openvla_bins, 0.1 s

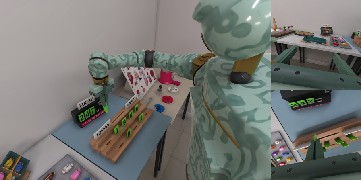R -149 65 732, 1 83 55, 61 -44 66, 3. L 10 510 251, -93 -15 34, 37 -40 84, 110. Base. Camera 645, 0 -83 -56

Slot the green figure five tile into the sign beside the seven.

121 122 138 128 161 150 0 128 128 128 128 128 128 255 128 128 128
